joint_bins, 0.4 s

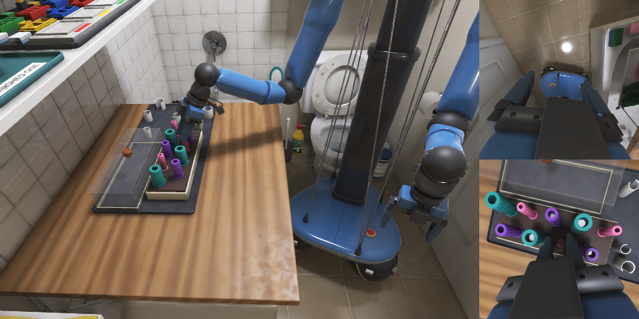R joints 41 14 105 0 -89 0, 476 -567 116, 37 -34 -87, -67 -75 1, 29. L joints -9 15 98 0 -113 9, 510 150 55, 0 0 -100, 0 -100 0, 94. Torso joints 668. Camera 1078 -10 683, -66 -37 -66, -46 89 -4

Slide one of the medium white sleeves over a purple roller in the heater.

152 123 152 129 103 129 125 128 128 128 128 128 128 255 128
